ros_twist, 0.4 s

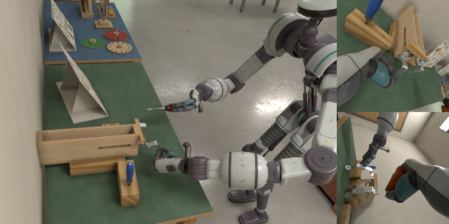R 726 31 999, 98 15 -14, -6 85 52, 36, tips 26 30 154, 30 87 155, 6 85 154. L 819 223 893, -7 -95 -30, -87 -9 48, 2, tips 21 -42 153, 29 -63 155, 6 -65 153. Base. Camera 1146 1197 1888, -26 -76 -60, -97 23 13

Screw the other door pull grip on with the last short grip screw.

right_twist: {linear: {x: 0.000, y: 0.000, z: 0.000}, angular: {x: 0.00, y: 0.00, z: 0.00}}
right_gripper: {position: 0.020}
right_thumb: {thumb_x: 0.000, thumb_y: 0.000, thumb_z: 0.000}
right_index: {index_x: 0.000, index_y: 0.000, index_z: 0.000}
right_middle: {middle_x: 0.000, middle_y: 0.000, middle_z: 0.000}
left_twist: {linear: {x: -0.015, y: -0.001, z: 0.002}, angular: {x: -0.05, y: 0.28, z: 0.04}}
left_gripper: {position: 0.000}
left_thumb: {thumb_x: -0.003, thumb_y: 0.001, thumb_z: -0.001}
left_index: {index_x: 0.000, index_y: 0.000, index_z: 0.000}
left_middle: {middle_x: 0.000, middle_y: 0.000, middle_z: 0.000}
cmd_vel: {linear: {x: 0.000, y: 0.000}, angular: {z: 0.000}}
